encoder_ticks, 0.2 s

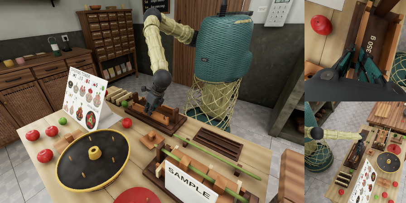R joints 114 0 49 78 110 76 146, 830 69 68, 11 -37 -92, -98 -17 -5, 12. Torso joints 521. Base. Camera 1211 587 540, -52 -66 -54, -76 64 -5
3341,2044,2600,2931,3297,2911,3710,12,521,0,0,2048

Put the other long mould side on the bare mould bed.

3334,2040,2601,2917,3307,2926,3695,0,521,0,0,2048
